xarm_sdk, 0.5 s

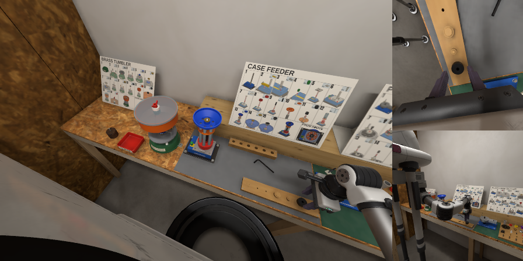R 539 -314 67, 1 0 -100, 100 1 1, 46. Base. Camera 241 29 661, 60 24 -77, 37 -93 0
arm.set_servo_cartesian([538.7, -313.7, 66.8, 179.5, -0.1, 90.4])
arm.set_gripper_position(354)
base.move(0.0, 0.0, 0.0)

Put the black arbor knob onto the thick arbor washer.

arm.set_servo_cartesian([538.0, -315.7, 60.9, 179.8, 0.1, 90.4])
base.move(0.1, 0.1, 0.0)
